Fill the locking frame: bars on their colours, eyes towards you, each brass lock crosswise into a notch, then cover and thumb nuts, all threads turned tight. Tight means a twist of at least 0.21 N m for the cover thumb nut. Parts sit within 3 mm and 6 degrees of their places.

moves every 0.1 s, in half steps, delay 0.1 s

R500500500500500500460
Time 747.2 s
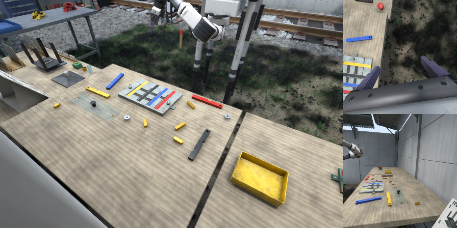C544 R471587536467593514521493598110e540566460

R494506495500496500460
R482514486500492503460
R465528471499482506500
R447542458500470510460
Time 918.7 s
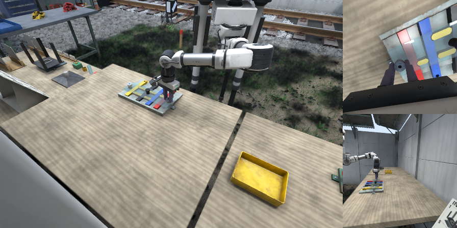C544 R497644423499600500440500580027e585573401

R500500500500596500500
R500502500500596500500
R500502500500596500500
R500502500500596500500
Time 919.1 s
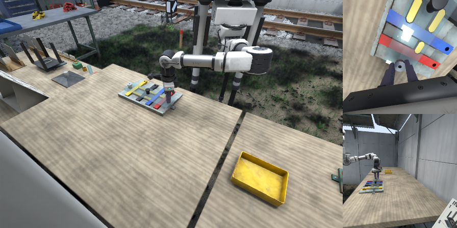C544 R497644423499600500504500600027e585576400

R500502500500596500500
R500502500500596500500
R500502500500596500500
R500502500500596500500
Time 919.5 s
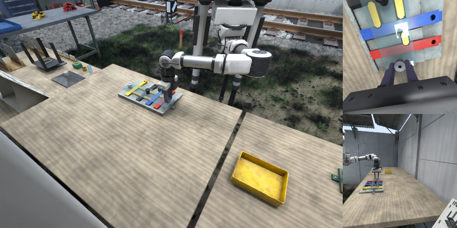C544 R497644423499600500567500575027e585579400

R500502500500596500500
R500502500500596500500
R498500499500596500500
R498502499500596500500
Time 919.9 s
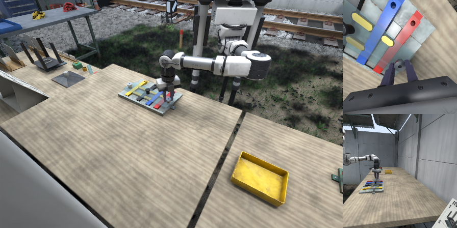C544 R497644423500600500599500515027e585582399

R498500499499596502500
R498500499499596502500
R498502499500596500500
R498502499500596500500
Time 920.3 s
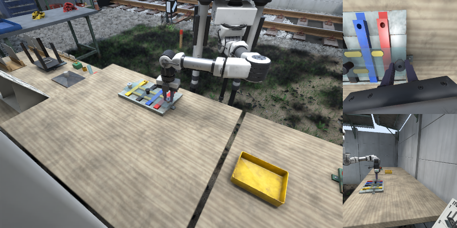C544 R497644423499600500586500449027e585584399

R498502499500596500500
R498500499500596500500
R498500499500596500500
R498502499500594500500
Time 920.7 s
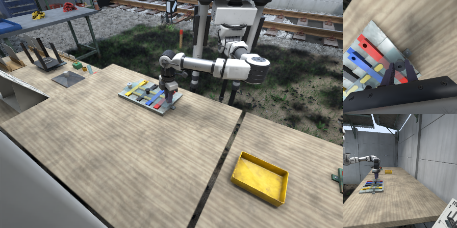C544 R497644423500600500534500406027e585585399

R498502499500566500500
hold
R497502500502506501500
hold
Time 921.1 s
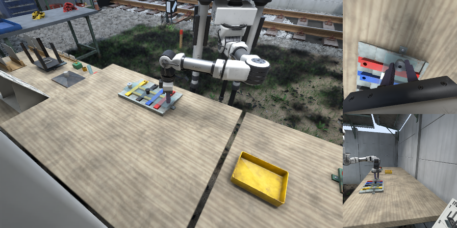C544 R497644423499600500497500400027e585586399

hold
R500500500500500500500
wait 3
R500500500500500500510
R498502499500498500500
R497502500500496500500
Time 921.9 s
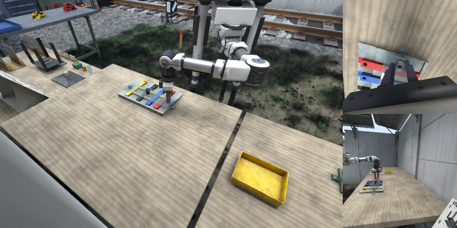C544 R497644423499600500496500400027e585586399

hold
hold
hold
R500500500500492500500
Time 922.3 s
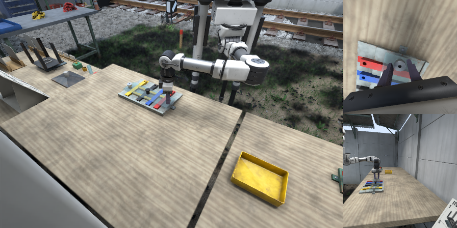C544 R497644423499600500497500400037e585586399

R500500500500456500500
R500500500500418500500
R500500500500398500500
R500500500500392500500
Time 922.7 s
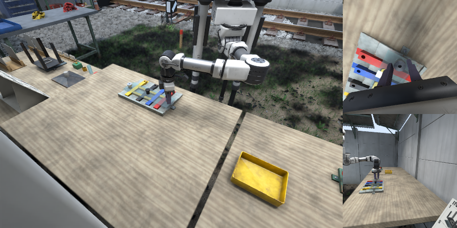C544 R497644423499600500536500407037e585584399

R500500500502392501500
R500500500500392500500
R503500500500390500500
R500500500500390500500e503496500
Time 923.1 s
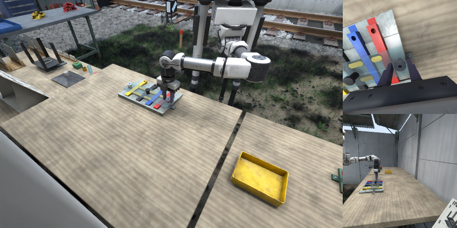C544 R497644423499600500591500458037e585582399

R500500500502390501500
R500500500502390501500
R500500500500390500500
R500500500500392500500
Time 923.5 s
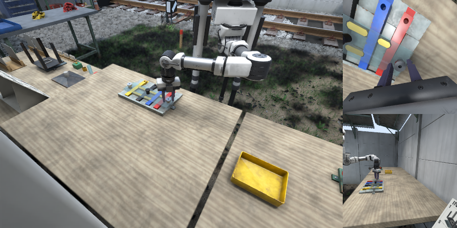C544 R497644423499600500594501535037e585580400

R500500500500392500500
R500500500501390498500
R500500500501390498500
R500500500500390500500
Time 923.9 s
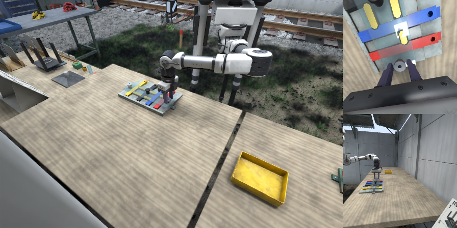C544 R497644423500600500541500591037e585576400

R500500500499390502500
R500500500500390500500
R500500500502390501500
R500500500500392500500
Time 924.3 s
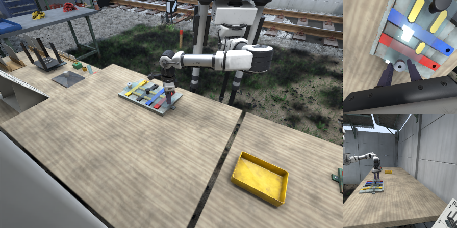C544 R497644423499600500465500594037e585572401

R500500500500392500500
R500500500500390500500
R500498500500390500500
R500498500500390500500e498482506
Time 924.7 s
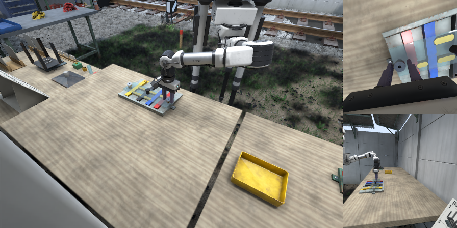C544 R497644423499600500409499541037e584567402

R500500500500390500500
R500502500502390501500e501508498
R500500500500392500500e504512495
R500500500500398500500
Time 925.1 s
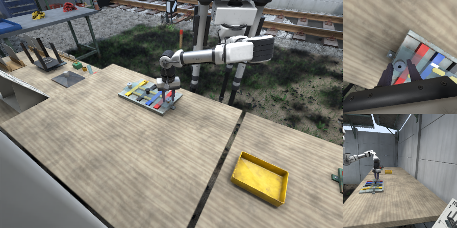C544 R497644423499600500406499465037e584567403

R500500500500434500500
R500500500
hold
R500500500500500500500
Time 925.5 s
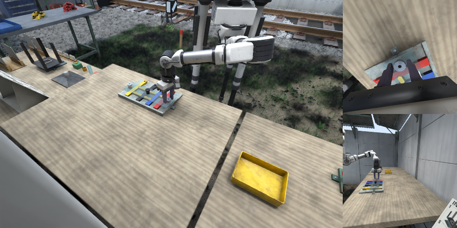C544 R497644423499600500427499432037e584565403

R500500500
R500500500500500500463
R500500500500502500500
hold
R500500500500502500500
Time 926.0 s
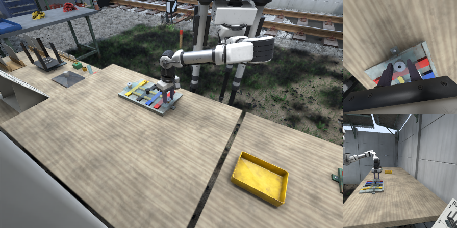C544 R497644423499600500426499432028e584565403

hold
hold
R500500500500508500500
R500500500500542500500
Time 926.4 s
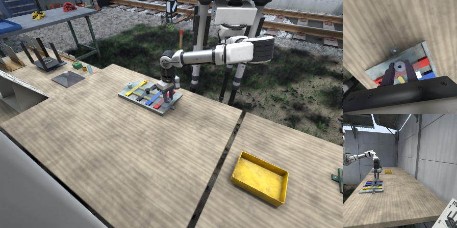C544 R497644423499600500425499434027e584566403

R500500500500580500500
R500500500500602500500
R500500500500608500500
R500500500500610500500
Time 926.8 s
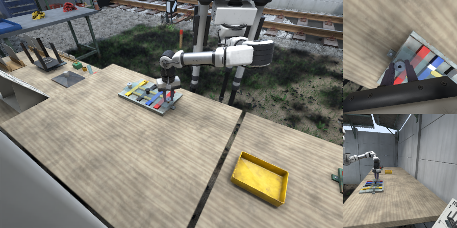C544 R497644423499600500400499493027e585570402

R500500500500610500500
R500500500500610500500
R500500500500610500500
R498500499499610502500
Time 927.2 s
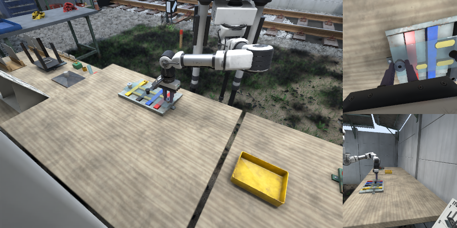C544 R497644423499600500425499566027e585574401

R498500499499610502500
R498500499499610502500
R500500500499610502500
R500500500499610502500e500520497
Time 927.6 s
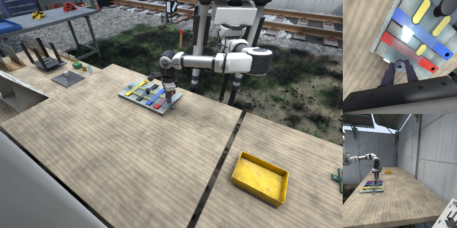C544 R497644423499600500494500600027e585577400

R498500499499610502500
R498500499500610500500
R498500499500610500500
R500500500499610502500
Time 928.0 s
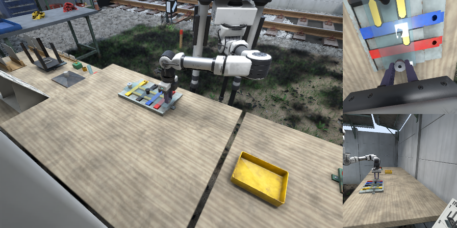C544 R497644423499600500566500575027e585581399

R500500500499610502500
R500500500499610502500
R500500500499608502500
R499500502500608500500
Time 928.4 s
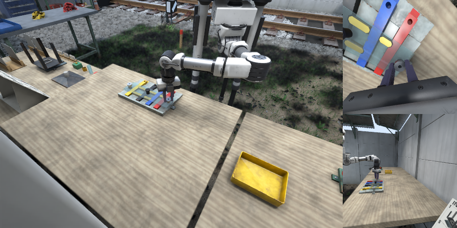C544 R497644423499600500600501506027e585583399

R499500502500610500500e500520497
R500500500499610502500
R500500500499610502500
R500500500500610500500
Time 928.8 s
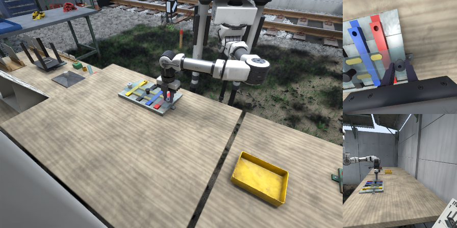C544 R497644423499600500575501434027e585586399

R500500500500610500500
R500500500500610500500
R500500500500602500500
R500500500500566500500
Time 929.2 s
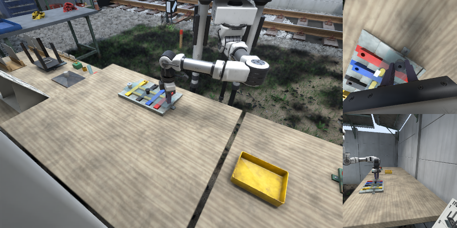C544 R497644423499600500508500400027e585587399

R500500500500526500500
hold
hold
R500500500500498500510
hold
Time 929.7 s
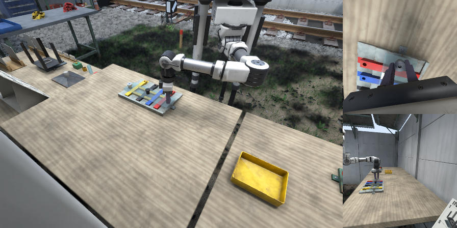C544 R497644423499600500497500400027e585588399

hold
hold
hold
R500500500500492500500
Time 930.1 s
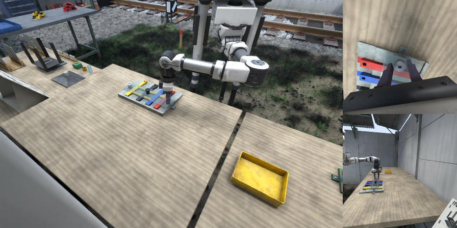C544 R497644423499600500497500400037e585588399

R500500500500456500500
R500500500500420500500
R500500500500398500500e500500500
R500500500500392500500
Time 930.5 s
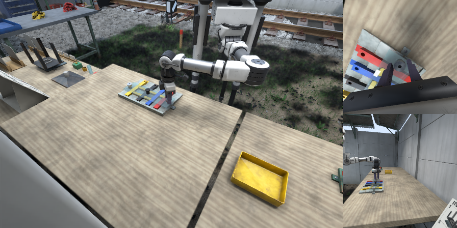C544 R497644423499600500544500410037e585587399

R500500500500390500500
R500498500500390500500
R500500500502390501500
R500500500502390501500
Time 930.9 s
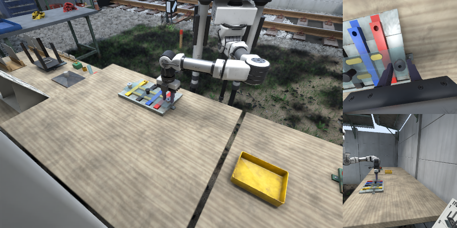C544 R497644423499600500595501467037e585585399

R500500500500392500500
R500500500500392500500
R500500500500390500500
R500500500500390500500
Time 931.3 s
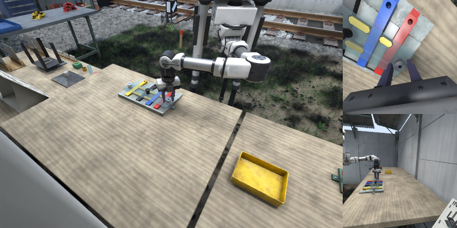C544 R497644423499600500590501544037e585582399

R500500500502390501500
R500500500502390501500
R500500500501390498500
R500500500501392498500e496492502
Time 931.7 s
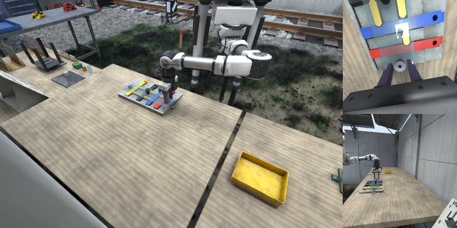C544 R497644423499600500532500595037e585579400

R500500500500392500500
R500500500500390500500
R500498500500390500500
R500500500500390500500
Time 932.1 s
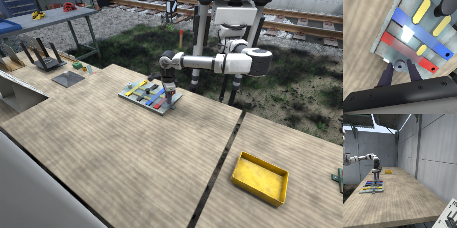C544 R497644423499600500456500590037e585576400

R500500500500390500500
R500500500500390500500
R500500500500392500500e500486503
R500500500500392500500
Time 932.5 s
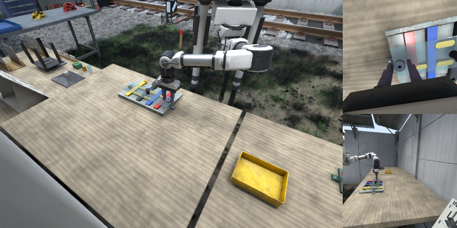C544 R497644423499600500406499533037e585572401

R500500500500390500500
R500500500500390500500
R500500500500390500500
R500500500500398500500
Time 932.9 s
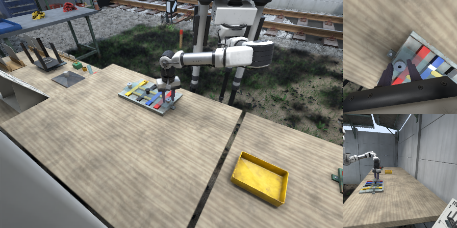C544 R497644423499600500410499456037e584568402

R500500500500434500500
R500500500
hold
hold
